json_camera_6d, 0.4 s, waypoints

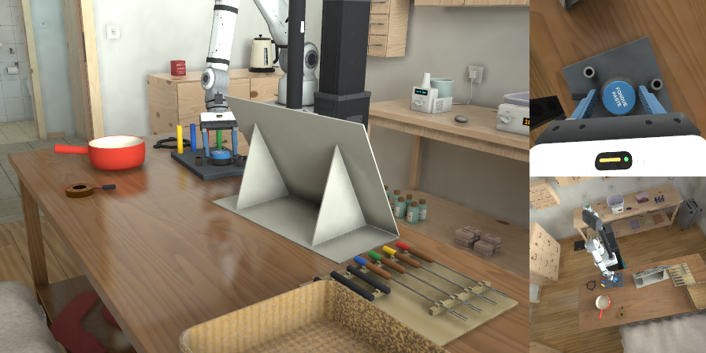R -132 -73 1498, 9 99 -9, -97 7 -24, 74. Base. Camera 449, 1 -95 -31
{"arm": {"position": [-0.132, -0.073, 1.498], "rotation": [0.228, -0.107, -0.968, -0.970, 0.066, -0.236], "gripper": 0.074}, "base": [0.000, 0.000, 0.000]}

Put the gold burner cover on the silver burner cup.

{"arm": {"position": [-0.145, -0.094, 1.481], "rotation": [0.170, -0.112, -0.979, -0.984, 0.043, -0.176], "gripper": 0.090}, "base": [0.000, 0.000, 0.000]}
